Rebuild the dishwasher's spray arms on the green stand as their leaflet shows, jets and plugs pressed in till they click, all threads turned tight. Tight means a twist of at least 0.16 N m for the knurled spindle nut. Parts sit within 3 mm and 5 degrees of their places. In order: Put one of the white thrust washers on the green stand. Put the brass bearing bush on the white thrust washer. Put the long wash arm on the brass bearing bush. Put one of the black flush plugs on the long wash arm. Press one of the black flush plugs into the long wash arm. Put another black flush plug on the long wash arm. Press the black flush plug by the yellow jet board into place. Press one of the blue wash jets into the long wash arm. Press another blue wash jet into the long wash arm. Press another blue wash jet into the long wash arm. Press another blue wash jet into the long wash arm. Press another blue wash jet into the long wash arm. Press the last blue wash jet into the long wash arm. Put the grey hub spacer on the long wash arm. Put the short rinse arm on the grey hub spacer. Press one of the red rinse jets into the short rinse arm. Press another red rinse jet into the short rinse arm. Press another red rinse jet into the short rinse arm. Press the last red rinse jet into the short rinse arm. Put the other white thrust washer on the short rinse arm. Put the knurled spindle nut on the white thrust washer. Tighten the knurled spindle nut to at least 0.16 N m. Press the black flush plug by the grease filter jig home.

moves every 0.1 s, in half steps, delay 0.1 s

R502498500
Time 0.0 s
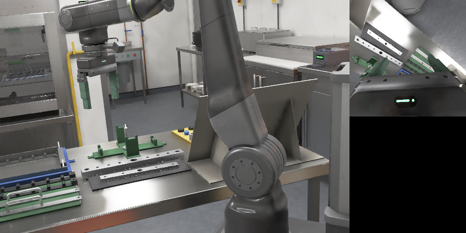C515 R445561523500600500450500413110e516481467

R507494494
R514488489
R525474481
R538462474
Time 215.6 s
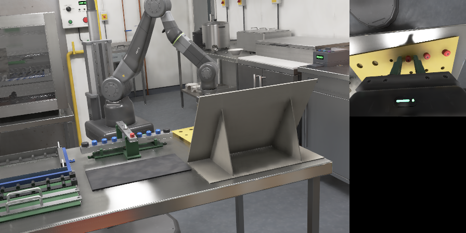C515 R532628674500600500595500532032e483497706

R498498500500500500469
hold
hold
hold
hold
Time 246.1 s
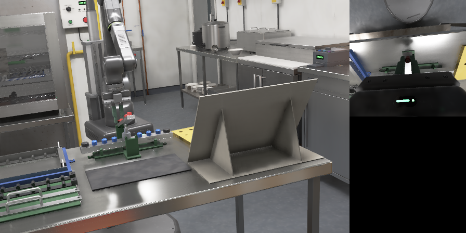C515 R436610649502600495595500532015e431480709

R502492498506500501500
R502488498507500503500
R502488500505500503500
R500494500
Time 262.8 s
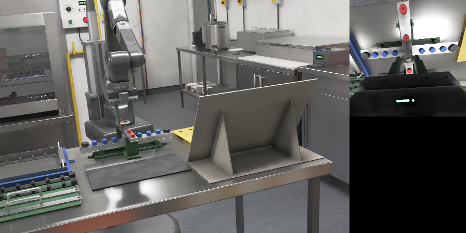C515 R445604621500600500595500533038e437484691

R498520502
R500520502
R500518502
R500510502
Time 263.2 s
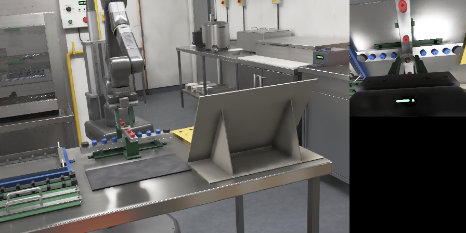C515 R445609621500600500595500532038e438485688

hold
hold
R498500502500502500511
hold
hold
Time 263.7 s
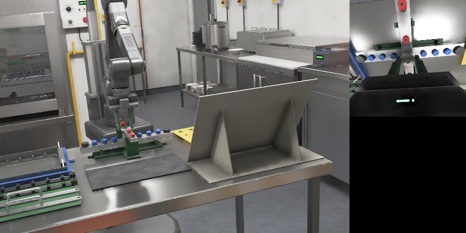C515 R445610621500600500595500532038e439486687

hold
hold
hold
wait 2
R500484500
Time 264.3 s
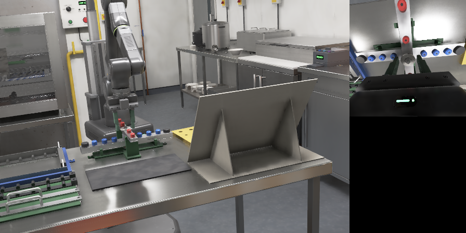C515 R445610622500600500595500532049e439486687

R502470502
R513466505
R527470511
R551478518
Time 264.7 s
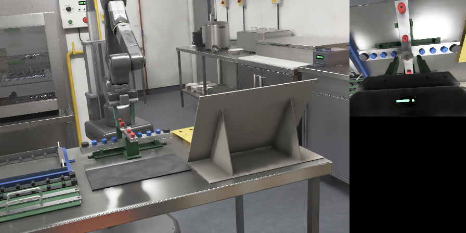C515 R446605622500600500595500532049e438484691

R575488526
R590498529
R594506532502500498497
R594512532
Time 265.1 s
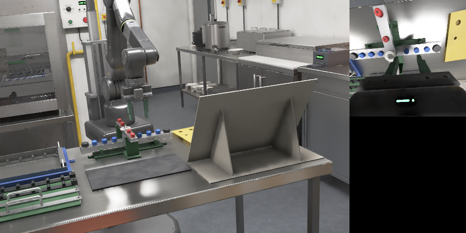C515 R461602627500600499595501532049e442484695

R594516532
R596516531
R596516531500500500500
R594516532
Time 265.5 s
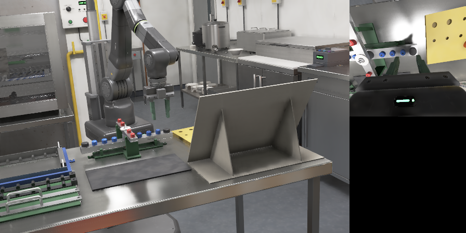C515 R482605633500600500595500532046e450485695

R594516532
R594516532
R594518532
R592518530
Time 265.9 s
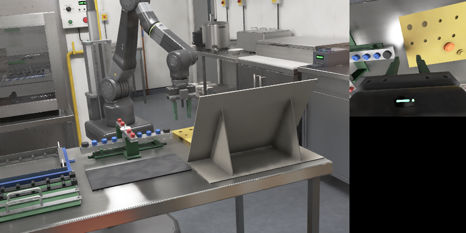C515 R504609640499600500595501532046e461489695

R590516529
R588516529
R583518528
R572518524
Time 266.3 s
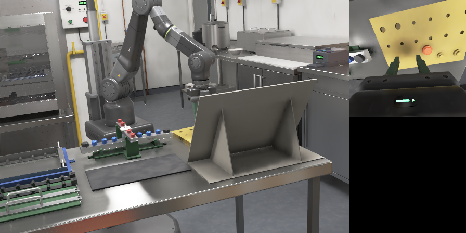C515 R524613647499600500595501532046e473494696

R559518520
R538518515
R516514507
R502508502
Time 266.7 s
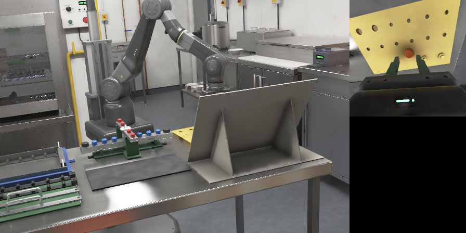C515 R538617651499600500595501532046e483499696

hold
hold
R498496500
hold
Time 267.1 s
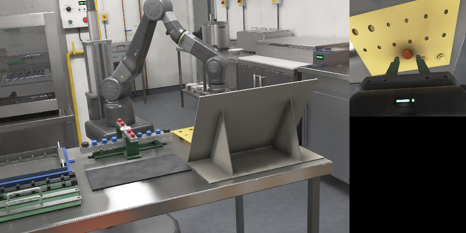C515 R538619652500600500595500532046e483500696

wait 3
R496498501
R494498501
hold
hold
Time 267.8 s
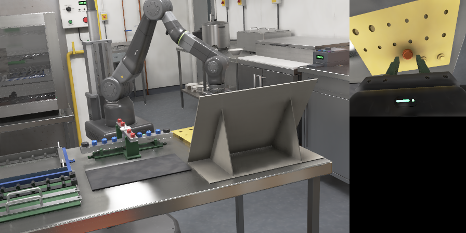C515 R538619652500600500595500532046e483500696

hold
R498506500
R496518501
R496528501500498500500
R496532501
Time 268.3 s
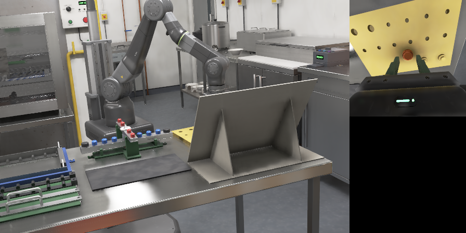C515 R538621651500600500595500532046e484500695

R496530501
R496522501
R496510501
hold
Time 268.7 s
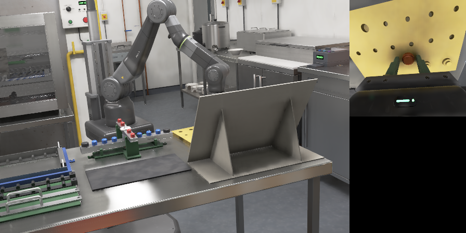C515 R538627651500600500595500532046e487503694

hold
R498498500500500498460
R498498500500500498460
R496498503500500500460
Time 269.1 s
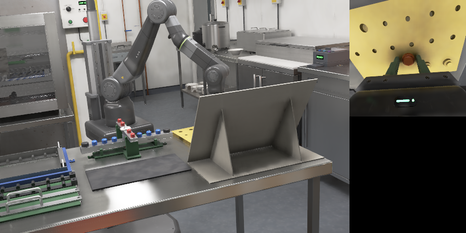C515 R538628651500600500595500532046e487503694

R496498503500500500462
hold
R498498500
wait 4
R496486501
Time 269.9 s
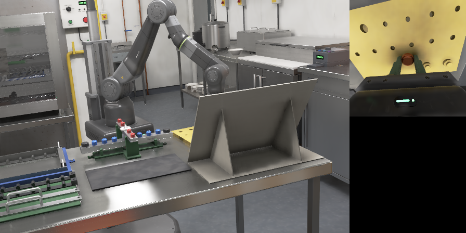C515 R538627652500600500595500532033e487503694

R494474499
R478470494
R461468488
R439466480
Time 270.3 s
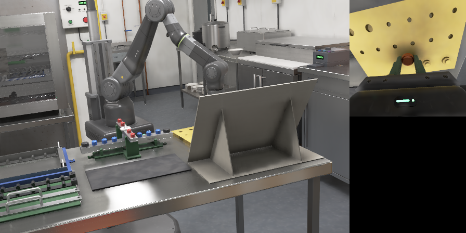C515 R536623651500600500595500533033e484501695

R419466476
R408470472
R404472471
R404474469
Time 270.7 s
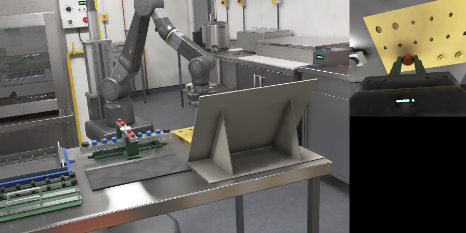C515 R520617645501600500595499533033e473494694

R404474471
R404476471
R404476469
R404476469
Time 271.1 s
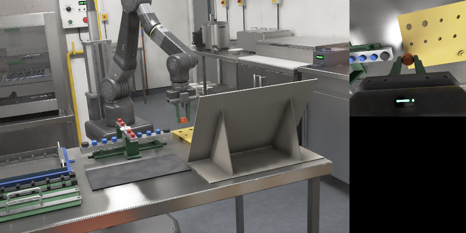C515 R499611639501600500595499533033e460489694

R404476471
R404476471
R406476470
R408476470498500502500
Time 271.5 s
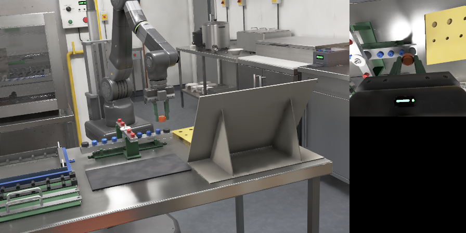C515 R478606632501600500595499533033e449485694

R408478470
R412480471
R417482472
R430490478
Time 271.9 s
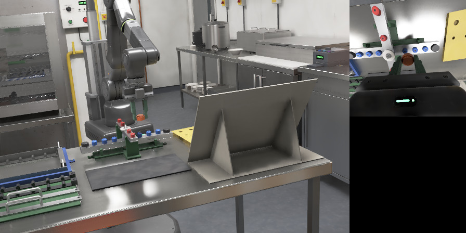C515 R458601625501600500595499533033e440484694

R445496483
R469504490
R487510497
R498508500
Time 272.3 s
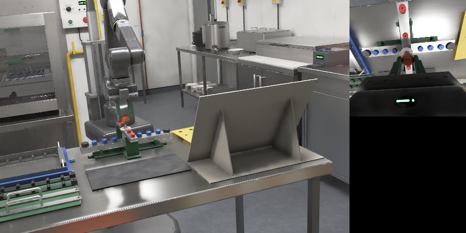C515 R446600621500600500595500533033e437484692

hold
R500500502
hold
hold
hold
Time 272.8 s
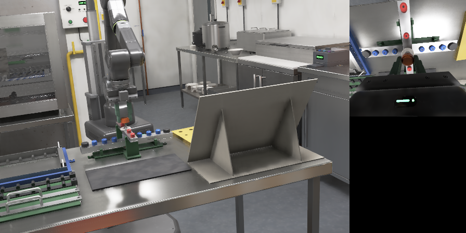C515 R445602620500600500595500533033e437484691

hold
R503500504
hold
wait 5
R498508502
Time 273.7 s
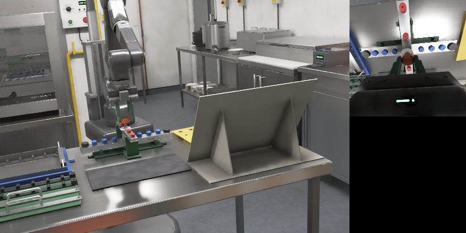C515 R446602621500600500595500533033e437484692

R497516505
R497520505
R498518502
hold
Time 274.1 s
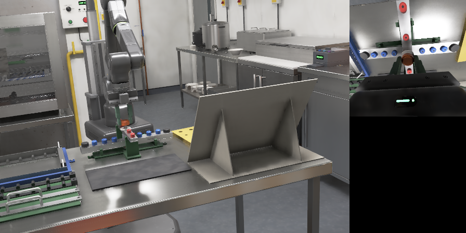C515 R445605621500600500595500533033e438485690

hold
R500502500500546500500
R500502500500592500500
R500502500500608500500
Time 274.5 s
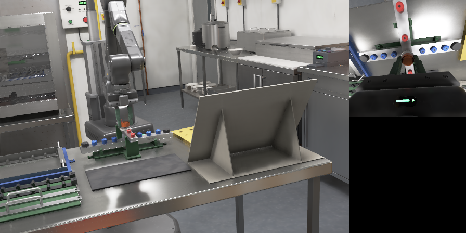C515 R445606621500600500598500519033e438485689

R500502500500610500500
R500502500500610500500
R500502500500610500500
R500502500500610500500
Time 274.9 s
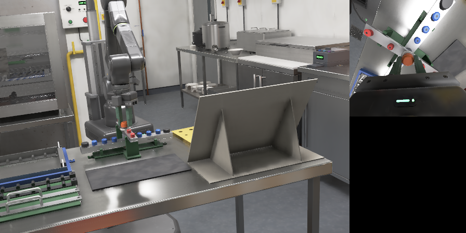C515 R445606621500600500581500441033e438485689

R500502500500608500500
R500502500500608500500
R500500500500610500500
R500500500500610500500
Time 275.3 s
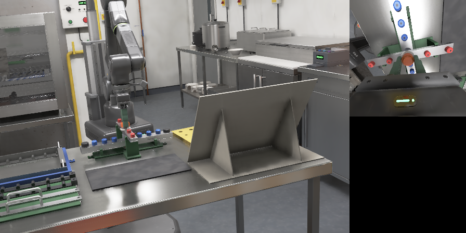C515 R445606621500600500511500401033e438485689

R500500500500610500500
R500500500500610500500
R500500500500600500500
R500500500500562500500
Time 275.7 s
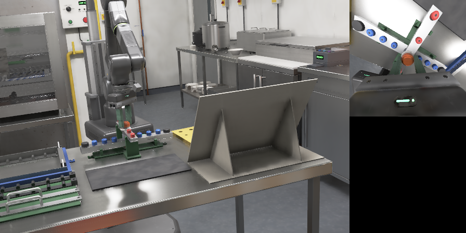C515 R445606621500600500433500426033e438485689

R500500500500522500500
hold
hold
R500500500500500500510
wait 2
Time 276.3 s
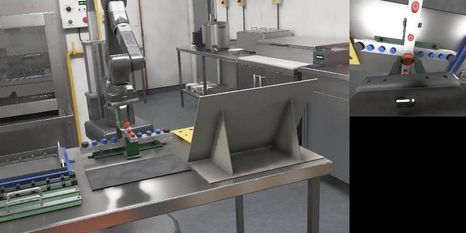C515 R445606621500600500415500447033e438485689

hold
hold
R498500502
R498500502500492500500
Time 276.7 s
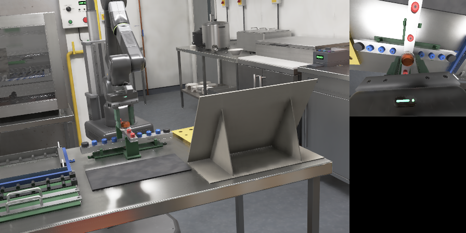C515 R445606621500600500415500447043e438485689

R500498502500454500500
R500498502500414500500
R500498502500396498500
R500500502500392498500
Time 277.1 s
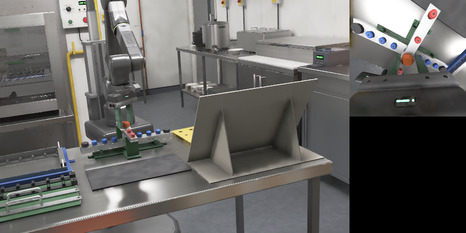C515 R445606621500600500446500416043e438485689

R498500502500394500500
R498500502500394500500
R500498502500394500500
R500498502500394500500
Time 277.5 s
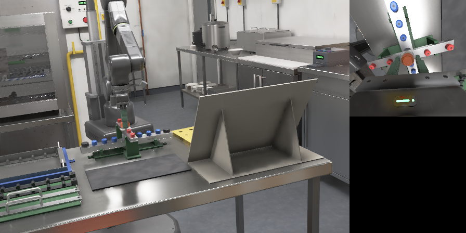C515 R445607621500600500525500403043e438485689

R500498502500392500500
R500500500500392500500
R500500500500394500500
R500500502500394500500
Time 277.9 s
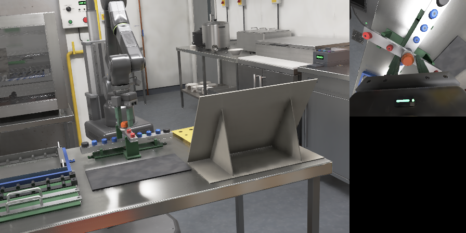C515 R445607621500600500588500452043e438485689

R498498502500394500500
R498498502500394500500
R500498502500394500500
R500500502500394500500
